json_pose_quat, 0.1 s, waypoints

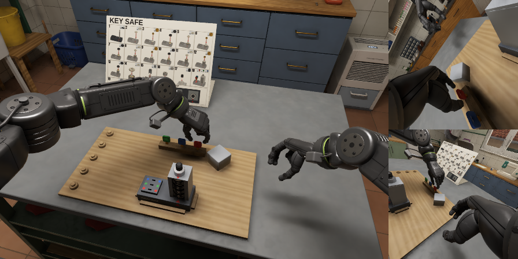R 508 -267 141, -17 37 -91, 91 42 0, 34, tips 12 16 104, 20 63 105, 5 63 105, -8 34 55, -18 33 50. L 621 -46 73, 17 0 -99, 1 100 0, 18, tips 12 -18 105, 13 -61 105, 5 -37 62, -8 -34 55, -18 -33 49. Base. Camera 82 -174 638, 70 18 -69, 24 -97 -1
{"right": {"position": [0.508, -0.267, 0.141], "rotation": [0.174, -0.525, -0.826, -0.112], "gripper": 0.034, "thumb": [0.012, 0.016, 0.104], "index": [0.020, 0.063, 0.105], "middle": [0.005, 0.063, 0.105], "ring": [-0.008, 0.034, 0.055], "little": [-0.018, 0.033, 0.050]}, "left": {"position": [0.621, -0.046, 0.073], "rotation": [0.085, 0.003, 0.996, 0.000], "gripper": 0.018, "thumb": [0.012, -0.018, 0.105], "index": [0.013, -0.061, 0.105], "middle": [0.005, -0.037, 0.062], "ring": [-0.008, -0.034, 0.055], "little": [-0.018, -0.033, 0.049]}, "base": [0.000, 0.000, 0.000]}

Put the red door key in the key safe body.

{"right": {"position": [0.509, -0.267, 0.141], "rotation": [0.173, -0.522, -0.828, -0.114], "little": [-0.018, 0.033, 0.049]}, "left": {"position": [0.622, -0.046, 0.060], "rotation": [0.086, -0.003, 0.996, 0.000], "gripper": 0.017}}
